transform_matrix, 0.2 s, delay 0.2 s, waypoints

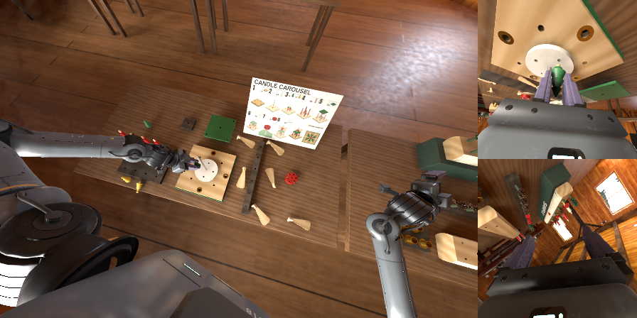R 620 -486 307, 73 -61 -31, 68 56 48, 94. L 324 339 93, 35 -35 -87, 72 69 1, 24. Base. Head 30 69. Camera 209 28 827, 31 18 -93, 50 -87 0
right matrix: 0.119 0.677 0.727 0.620 0.556 0.561 -0.613 -0.486 -0.822 0.477 -0.310 0.307; gripper: 0.094
left matrix: -0.595 0.724 0.350 0.324 0.632 0.690 -0.352 0.339 -0.496 0.013 -0.868 0.093; gripper: 0.024
base: 0.000 0.000 0.000
head: 0.524 1.200

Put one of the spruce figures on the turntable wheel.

right matrix: 0.114 0.672 0.732 0.619 0.557 0.567 -0.607 -0.486 -0.822 0.477 -0.310 0.307
left matrix: -0.596 0.722 0.351 0.325 0.632 0.692 -0.349 0.338 -0.495 0.013 -0.869 0.089; gripper: 0.019
base: 0.000 -0.001 0.000
